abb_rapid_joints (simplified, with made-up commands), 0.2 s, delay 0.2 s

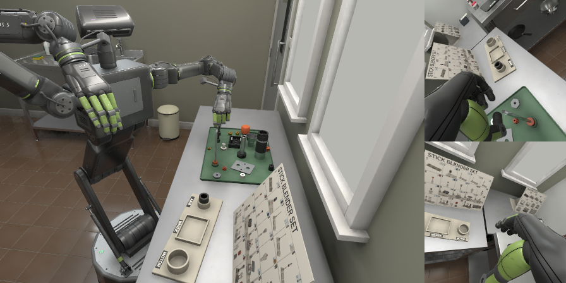R joints 2 137 28 116 119 -62 44, 392 -243 443, 0 0 -100, 100 0 0, 96, tips 15 -12 123, 21 106 124, 4 106 125, -13 107 122, -28 104 102. L joints 88 86 -81 124 109 -62 -26, 363 271 221, 0 0 -100, -48 88 0, 11, tips 17 -29 107, 18 -66 108, 6 -44 74, -10 -40 66, -21 -39 60. Torso joints 446. Base. Camera 953 -516 721, -53 68 -51, 78 63 3
T_ROB_R: MoveAbsJ [2.2,136.7,28.5,116.3,119.5,-61.8,44.2], v10, fine, tool0;
T_ROB_R: g_MoveTo 96.0;
T_ROB_R: Set_thumb [14.9,-12.0,123.1];
T_ROB_R: Set_index [21.1,105.6,124.2];
T_ROB_R: Set_middle [3.9,106.3,125.3];
T_ROB_R: Set_ring [-12.5,106.7,121.6];
T_ROB_R: Set_little [-28.2,104.3,102.2];
T_ROB_L: MoveAbsJ [88.2,85.6,-81.3,123.6,109.3,-62.0,-26.2], v10, fine, tool0;
T_ROB_L: g_MoveTo 10.9;
T_ROB_L: Set_thumb [17.4,-28.6,106.6];
T_ROB_L: Set_index [17.7,-65.6,107.7];
T_ROB_L: Set_middle [6.0,-43.5,74.1];
T_ROB_L: Set_ring [-9.9,-40.3,65.8];
T_ROB_L: Set_little [-21.4,-39.0,59.9];
Set_torso [445.6];
Set_base [0.0,0.0,0.0];

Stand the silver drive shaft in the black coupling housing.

T_ROB_L: MoveAbsJ [84.2,86.3,-83.6,124.2,106.4,-57.2,-28.7], v100, fine, tool0;
T_ROB_L: g_MoveTo 11.2;
T_ROB_L: Set_thumb [17.7,-28.4,105.8];
T_ROB_L: Set_index [17.9,-65.5,107.4];
T_ROB_L: Set_middle [5.9,-43.6,74.1];
T_ROB_L: Set_ring [-9.9,-40.6,65.3];
T_ROB_L: Set_little [-21.2,-39.0,60.2];
Set_base [-0.1,0.2,0.0];
